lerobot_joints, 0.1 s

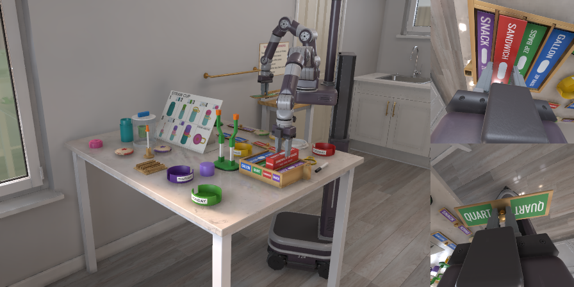R joints 21 10 42 104 1 23 22, 354 -300 1068, 1 0 -100, -70 -72 -1, 17. L joints 84 59 16 61 -1 46 -24, 116 695 999, -1 -2 -100, 86 -51 0, 41. Torso joints 877. Base. Camera -20 2277 1555, 26 -91 -32, -96 -27 0
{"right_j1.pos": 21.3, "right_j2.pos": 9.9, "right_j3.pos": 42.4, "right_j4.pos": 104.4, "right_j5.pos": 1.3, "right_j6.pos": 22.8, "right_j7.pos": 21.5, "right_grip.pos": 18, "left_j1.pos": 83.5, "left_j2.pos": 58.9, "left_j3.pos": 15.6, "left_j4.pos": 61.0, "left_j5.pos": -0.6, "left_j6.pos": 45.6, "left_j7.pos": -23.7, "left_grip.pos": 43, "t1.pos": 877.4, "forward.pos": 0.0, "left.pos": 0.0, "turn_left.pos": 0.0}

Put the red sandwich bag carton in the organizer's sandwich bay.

{"right_j1.pos": 21.3, "right_j2.pos": 9.9, "right_j3.pos": 42.4, "right_j4.pos": 104.4, "right_j5.pos": 1.3, "right_j6.pos": 22.9, "right_j7.pos": 21.5, "right_grip.pos": 12, "left_j1.pos": 83.6, "left_j2.pos": 61.9, "left_j3.pos": 15.9, "left_j4.pos": 59.3, "left_j5.pos": -0.7, "left_j6.pos": 44.0, "left_j7.pos": -23.7, "left_grip.pos": 41, "t1.pos": 877.4, "forward.pos": -0.1, "left.pos": -0.1, "turn_left.pos": 0.0}
